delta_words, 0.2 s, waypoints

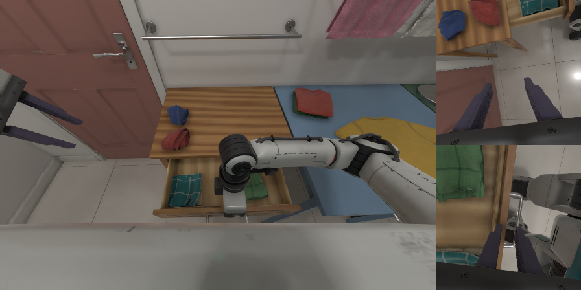R 38 491 88, 1 98 -19, 1 -19 -98, 24. L -403 313 251, 17 95 26, 3 26 -97, 60. Base. Head 0 56. Camera 1325, 0 83 56, 100 0 0

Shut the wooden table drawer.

R left 3 down 8 near 20 tipnear 2 close 3 L right 0 tipaway 0 E500499
